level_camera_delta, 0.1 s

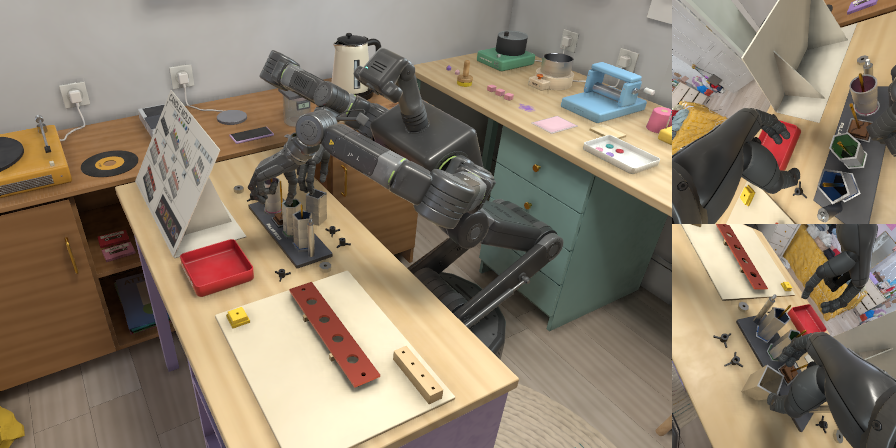R -52 761 1286, 0 100 0, -52 0 -86, 50, tips 15 15 124, 24 79 125, 7 80 125, -10 40 65, -22 39 58. L -140 711 1134, 0 100 0, 98 0 -19, 46, tips 15 -16 124, 24 -77 125, 6 -77 125, -10 -40 66, -22 -39 60. Base. Camera 878, 0 57 82, 100 0 0

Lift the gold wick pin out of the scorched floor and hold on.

R499493500500500500499t500500500i500500500m500500500r500500501l500500500 L500500500500500500501t500500500i500500500m500500500r500500500l501500500 B500500500
